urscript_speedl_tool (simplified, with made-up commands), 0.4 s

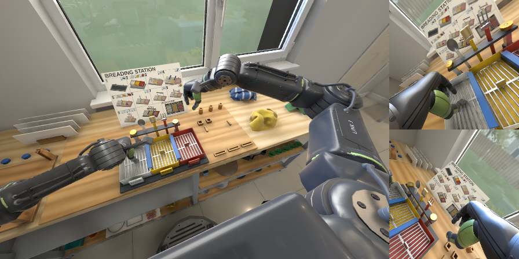R -16 341 442, -12 99 7, -70 -14 70, 11, tips 15 28 124, 15 65 126, 6 44 74, -10 40 66, -21 39 60. L -261 483 282, -2 100 5, 46 5 -89, 11, tips 15 -28 124, 16 -65 125, 6 -44 74, -10 -40 66, -22 -39 59. Base. Camera 1377, 0 75 66, 100 0 0

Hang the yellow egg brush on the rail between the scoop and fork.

right: speedl(in_tool([-0.195, -0.152, -0.009, -0.13, 0.08, -0.66]), a=5)
right: rq_move(226)
right: set_thumb([0.000, 0.000, 0.000])
right: set_index([0.000, 0.000, 0.000])
right: set_middle([0.000, 0.000, 0.000])
right: set_ring([0.000, 0.000, 0.000])
right: set_little([0.000, 0.000, 0.000])
left: speedl(in_tool([0.001, 0.001, 0.000, 0.00, 0.00, 0.00]), a=5)
left: rq_move(226)
left: set_thumb([0.000, 0.000, 0.000])
left: set_index([0.000, 0.000, 0.000])
left: set_middle([0.000, 0.000, 0.000])
left: set_ring([0.000, 0.000, 0.000])
left: set_little([0.000, 0.000, 0.000])
set_base([0.000, 0.000, 0.000])
